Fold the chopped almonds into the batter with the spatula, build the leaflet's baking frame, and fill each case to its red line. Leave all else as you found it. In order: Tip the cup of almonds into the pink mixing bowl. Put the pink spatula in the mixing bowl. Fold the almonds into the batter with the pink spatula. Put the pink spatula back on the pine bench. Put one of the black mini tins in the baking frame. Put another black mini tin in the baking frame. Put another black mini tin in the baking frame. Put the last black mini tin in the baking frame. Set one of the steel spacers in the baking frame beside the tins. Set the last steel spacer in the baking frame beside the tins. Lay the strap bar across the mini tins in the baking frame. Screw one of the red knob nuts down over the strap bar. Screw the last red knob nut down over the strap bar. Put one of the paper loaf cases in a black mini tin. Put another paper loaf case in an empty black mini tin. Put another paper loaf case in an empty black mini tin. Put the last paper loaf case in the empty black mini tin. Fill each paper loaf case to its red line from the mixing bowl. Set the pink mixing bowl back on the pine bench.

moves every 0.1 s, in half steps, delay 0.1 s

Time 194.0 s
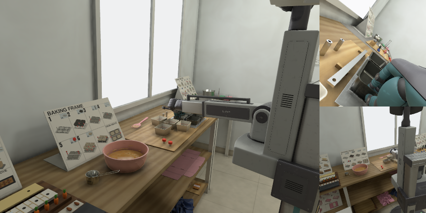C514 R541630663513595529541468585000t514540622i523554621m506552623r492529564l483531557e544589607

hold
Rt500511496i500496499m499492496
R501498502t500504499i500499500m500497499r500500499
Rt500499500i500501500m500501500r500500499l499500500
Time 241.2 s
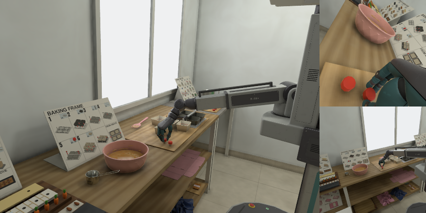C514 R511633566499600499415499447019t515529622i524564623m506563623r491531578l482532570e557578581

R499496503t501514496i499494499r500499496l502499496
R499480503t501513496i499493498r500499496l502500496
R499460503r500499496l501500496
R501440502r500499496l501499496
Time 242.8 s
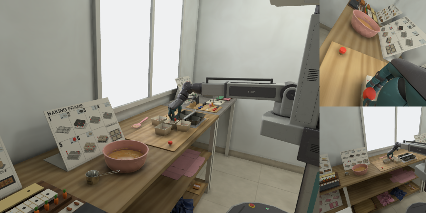C514 R530611608499600499417499444018t514531622i524563623m506563623r492528564l483531556e575560619

R545500598501496497500
R544500596
R543500599500498500500
R543500599500498500500
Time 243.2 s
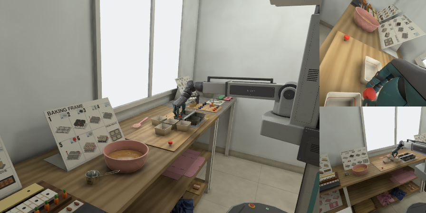C514 R539611626500600499419499442018t514531622i524563623m506563623r492528564l483531556e580560632

R544500596
R539502586502498499500
R533506573502496499500
R521514545
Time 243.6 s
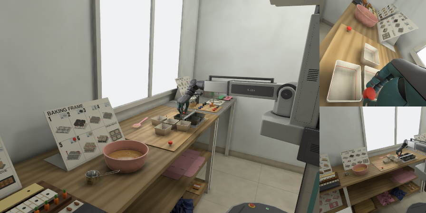C514 R548612648499600499420499441018t514531622i524563623m506563623r492528564l483531556e588561653

R509520520
R500516504
hold
hold
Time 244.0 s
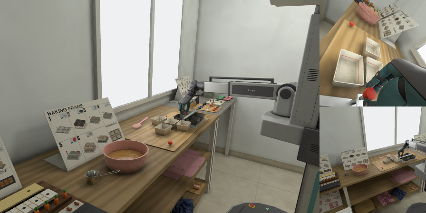C514 R550615652499600500420499440018t514531622i524563623m506563623r492528564l483531556e588563655

hold
R500502500
R500506500499500498500
R500508500
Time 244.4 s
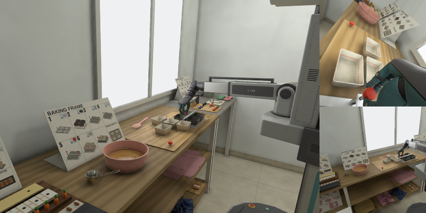C514 R550615652500600500420500440018t514531622i524563623m506563623r492528564l483531556e588563655

R498510501
R500510500
R501510502
R501510502
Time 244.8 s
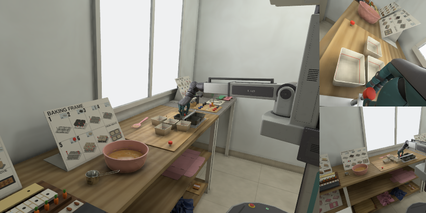C514 R550617652500600500420500440018t514531622i524563623m506563623r492528564l483531556e588565655

R501510502
R501508502
R501500502t503518494m499491497
hold
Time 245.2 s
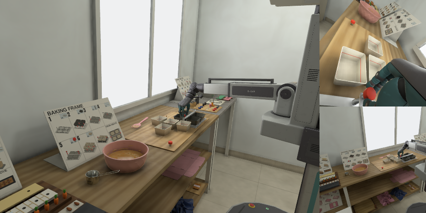C514 R550619652500600499420500440018t514531622i524563623m506563623r492528564l483531556e588566655

hold
hold
hold
hold
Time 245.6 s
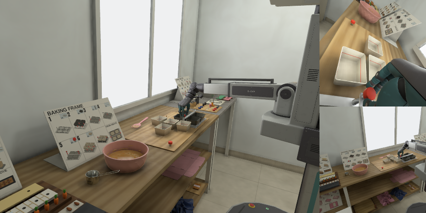C514 R550619652500600499420500440018t515531622i524563623m506562623r492528564l483531556e588566655

R501500502500518500500t502513496i499493498m501494498
R501500502500538500500i499492498m501493498
R501500502500564500500
R501500502500588500500t502516495i498491498m499492497
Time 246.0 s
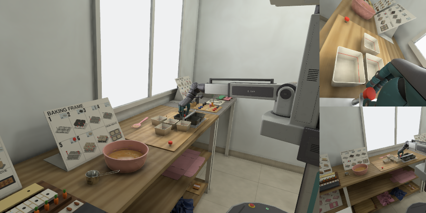C514 R550619652500600499410500456018t514530622i524563623m507563624r492528564l483531556e592566649

R501500502502598499500t503518494i498490498m499491497
R501500502502600499500t503520493i498489497m499490496
R500500500502602499500
R500502500502602499500
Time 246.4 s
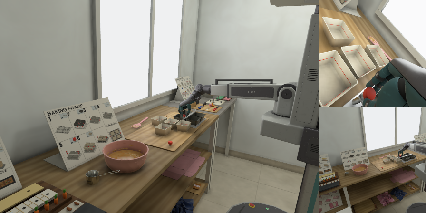C514 R550619652501600499403501525017t515531622i524563623m506562623r492528564l483531556e596565631

R500500500503600501500
R500500500503600501500
R500500500502602499500
R500500500501602497500
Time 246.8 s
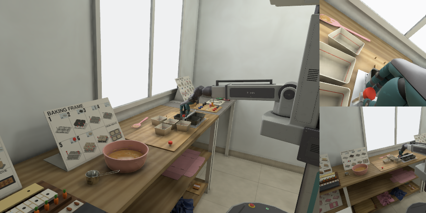C514 R550619652500600499438501579017t514531622i524563623m506563623r492528564l483531556e591565620

R498500501502602499500
R499500503502602499500
R501500502499602498500
R498500501499600498500
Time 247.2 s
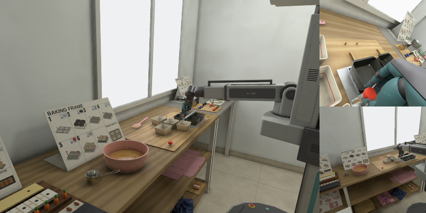C514 R550619652499600499517501599017t514531622i524563623m506563623r492528564l483531556e570566614

R498500501499600498500
R498500501499598498500
R499500503498584496500
R499500503498562496500
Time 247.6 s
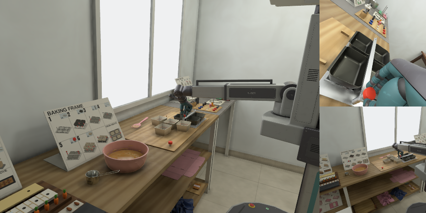C514 R550619652499600500572501569017t514531622i524563623m506563623r492528564l483531556e556566620

R501500502499534498500
hold
hold
R501500502500496500500t503512496i498493499m500494498
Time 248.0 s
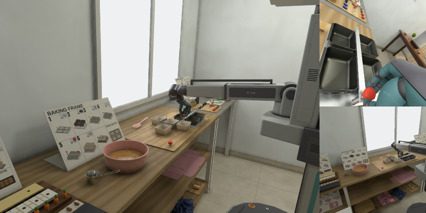C514 R550619652500600500589500546017t514531622i524563623m506562623r492528564l483531556e550566625

R501500502500486500500t501504499i499498499m500498499r500500499
R501500502498452501500t500499500i501500500m500501500r499500500
R499500503498416501500i501500500r499500500
R501500502500400500500t499499500i500501500m500501500r500500499
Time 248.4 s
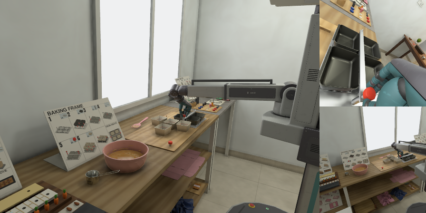C514 R550619652500600499581500559020t515529622i524564623m506563624r492528564l483531556e553566622

R500500500501396502500r500500499
R500500500501396502500t500498500i500503500m500503500
R501500502501396502500t500495499i500508499m500508499r500500503l500500503
R501500502499396503500i500508499m500508499l500500508
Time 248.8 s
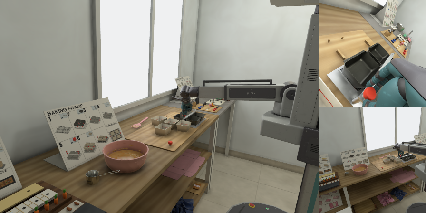C514 R550619652501600499509501600024t514528622i524567623m506566624r492528565l483531556e576566614

R501500502499396503500t501497500i500504500m500504499r500502508l500500507
R502500504499396503500i499500500r500501506l500501509
R502500504499396503500i500498500m500499500
R502498504500396504500r499501503
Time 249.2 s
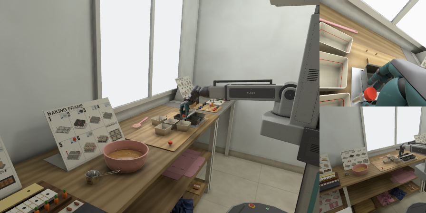C514 R550619651502600499437502578034t515524622i524572623m506572623r492529573l482531565e592565621

R500498504500396504500r499501503l500502504
R500500504499396503500l500501502
R500500504496396502500r500501502l500501502
R499500503496394502500r500501501l500500502
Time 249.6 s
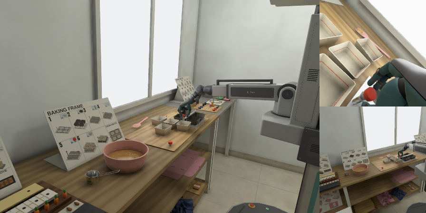C514 R550619652501600501401501513033t515524622i524571623m506572623r491530577l482532568e596566638

R497500503496398502500
R499498503496416502500
R499498503496438502500
R499498503498466501500
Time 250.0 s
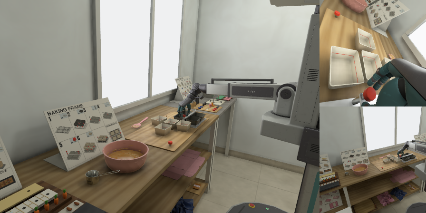C514 R550619652500600501412500453033t515524622i524571623m506572623r491531578l482532570e591566651

R499500503497488499500
hold
hold
R501498502500500500500t500502500m500498500
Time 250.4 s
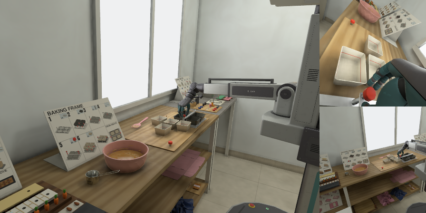C514 R550619652500600499420500440033t515524622i524571623m506572623r491531578l482532570e588566655

Rt500505500i500497500m500495500
Rt500505500
Rt500505500m500495500
Rt500505500i500497500m500495500
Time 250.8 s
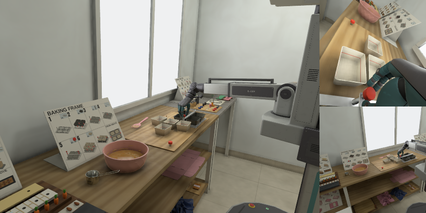C514 R550619652500600500420500440025t515528622i524568623m506567623r491531578l482532570e588566655

Rt500505500m500495500
Rt500499500i500497500m500495500
Ri500497500m500500499
Rt500499499i500497500m500500499
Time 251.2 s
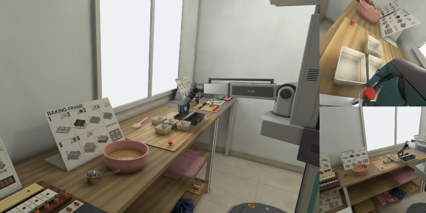C514 R550619652500600500420500440021t515529623i524566623m506564624r491531578l482532570e588566655

Ri500496500
Rt500506499i499499500m500497500
Rt501514496i499496499m500493498r500499497l501500498
R501502502500502500500t502519494i498493498m500490497r500499496l502499496
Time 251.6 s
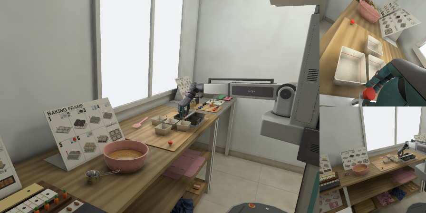C514 R550619652500600500420500440021t515529622i524564623m506564623r491531578l482532570e588566655

R501502502500516500500t501514495i499494498m500492497r500499496
R501500502500536500500i499493498m500492497r500499496l502500496
R500500500500564500500r500499496l502500496
R501500502500588500500r500499496
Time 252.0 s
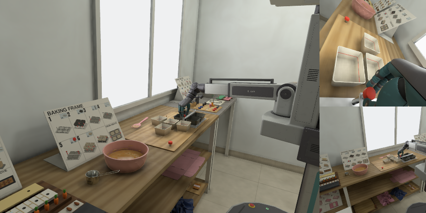C514 R550619652500600499413500451018t515531622i524564623m506563623r491530574l483531566e590566652

R503500501500598500500t502515496m499492497r500499496l501499496
R503500501502600499500t502517494i498493498m499490496r500499496l500499496
R501500502502600499500t503519494i498491498r500499496
R501502502502600499500t503519493i498490498m500489496r500499496l500500498
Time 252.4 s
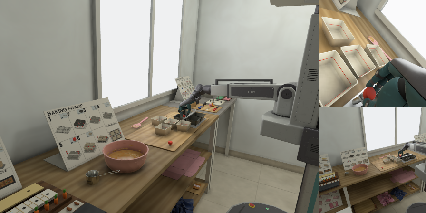C514 R550619652501600499401501517018t515531622i524564623m506563623r492529570l484530560e597565636

R500500500502600499500r500500496l500501498
R500500500502600499500t502519493r500500496
R500502500502600499500
R501502502502600499500
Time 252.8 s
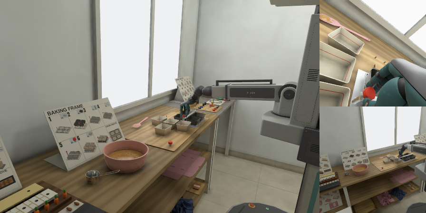C514 R550619652500600499446501584017t515531622i524564623m506563623r492528566l483531557e588565617

R501500502501602497500m500489495r500500497
R501500502501602497500
R501502502501600497500
R501500502499600498500
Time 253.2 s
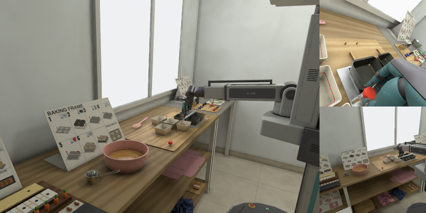C514 R550619652499600499508501600017t515531622i524564623m506562623r492528565l483531556e575566614

R501500502498602496500
R499500503498598496500
R499500503498582496500
R501500502498562496500
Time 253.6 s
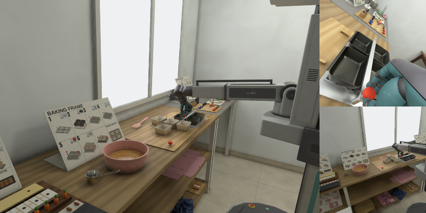C514 R550619651499600500577501563017t515531622i524564623m507562623r492528564l483531556e553566622

R501500502497534499500
R501500502497512499500t502516494i499493498m499490496
Rt502518494i499492498
Rt501514496i499494499m499492497
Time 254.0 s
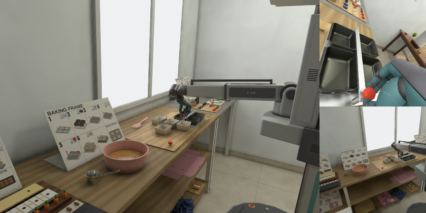C514 R550619651500600500589501545017t515531622i524564623m507562623r492528564l483531556e550566625

hold
hold
R501500502500496500500t501507498i500497499m500496498r500500499
R501502502500486500500t500500499i500500499m501500500r500500501l501500500
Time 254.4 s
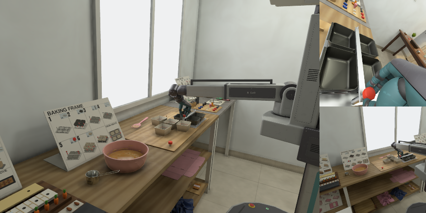C514 R550619651500600499589500545018t515531622i524564623m506562623r492528564l483531556e550566625

R501502502500452500500t500499500i500501500m500501500r499500500l500500499
R502500504500416500500m500501500r500500499l499500500
R501500502500398500500t500499500i500501500m500501500r500500499l500500501
R501500502501396502500i500501500m500501500l500500501
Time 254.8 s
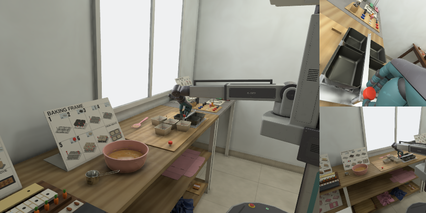C514 R550619652500600499562500579022t515528622i524566623m506564623r492528564l482531556e561566617

R501498502499396503500t500496500i500505500m500505500r500500501
R501498502499396503500t500495500i500506500m500508500r500501505l500500505
R501500502501396502500t500496500i500504500m500506500r500501506l500500509
R501500502501394502500m500502500r499503507
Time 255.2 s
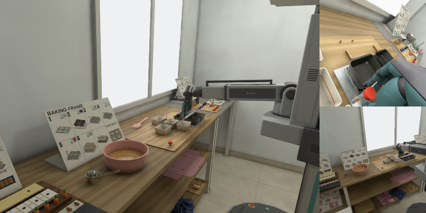C514 R550619651501600499490501599031t515525622i524571623m506570623r492529567l482531559e581566615

R502500504499396503500r499502507l500501507
R502500504499396503500r499502506
R502500504499396503500l500502504
R502498504499396503500l500501502
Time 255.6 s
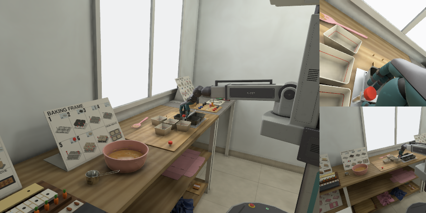C514 R550619651502600500423502564033t515524622i524571623m506571623r491531576l482532567e595565625

R500498504497396503500r500500501l500501502
R498500505497396503500
R498500505497396503500
R499498503496398502500l500500501
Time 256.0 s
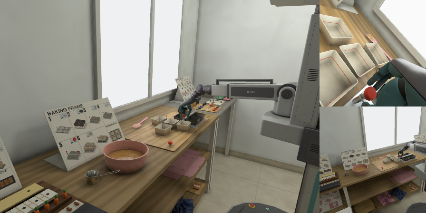C514 R550619652501600501400501493033t515524622i524571623m506571623r491532578l482533569e595566643

R499498503496414502500
R499498503496438502500
R499498503497466499500l500500501
R499500503497488499500
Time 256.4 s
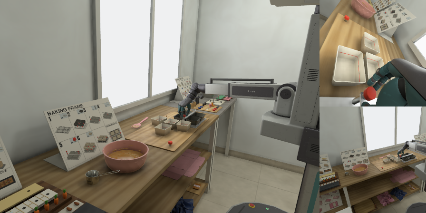C514 R550619652500600500419500442033t515524622i524571623m506571623r491531578l482532569e588566655

hold
Rl501500501
Rt500502500i499498500m500498500
Rt500506500i499495500m500494500
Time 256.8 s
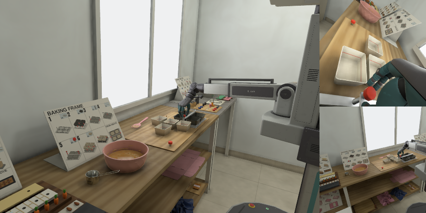C514 R550619652500600499420500440033t515524622i524571623m506571623r491531578l482532570e588566655

Ri500495500
Rt500505500i500494500m500494500
Rt500505500i500495500m500494500
Rm500499500
